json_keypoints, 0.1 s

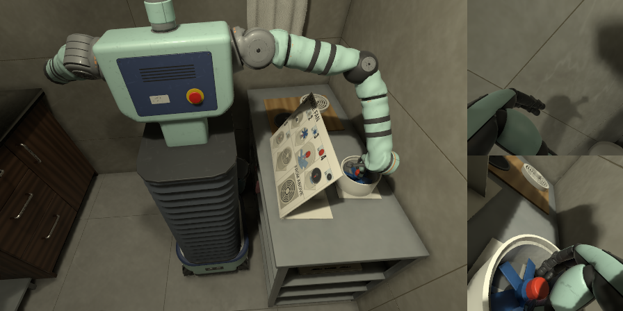R -121 -633 68, -1 0 -100, 88 -47 0, 33, tips 13 16 104, 21 62 105, 6 63 105. L 413 177 271, 0 0 -100, -100 0 0, 81, tips 13 10 103, 18 -89 104, 3 -89 105. Base. Camera -646 -131 817, 67 -2 -74, -9 -100 -4
{"right": {"points": [-120.3, -632.8, 188.0, -144.6, -620.5, 68.1, -97.5, -645.8, 67.9], "thumb": [12.6, 16.2, 104.3], "index": [20.8, 61.9, 105.1], "middle": [5.9, 62.6, 105.1]}, "left": {"points": [413.2, 176.5, 390.6, 362.5, 176.7, 270.8, 463.1, 176.8, 270.5], "thumb": [12.7, 10.3, 103.3], "index": [17.8, -89.0, 104.3], "middle": [3.5, -89.5, 105.3]}, "base": [0.0, 0.0, 0.000]}

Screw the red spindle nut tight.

{"right": {"points": [-121.1, -633.2, 187.1, -148.1, -632.7, 67.1, -94.3, -633.6, 67.1], "thumb": [12.6, 17.6, 104.3], "index": [19.8, 62.5, 105.2], "middle": [5.9, 63.3, 105.1]}, "left": {"points": [413.4, 176.3, 390.6, 362.5, 176.6, 270.9, 463.1, 176.7, 270.4]}}
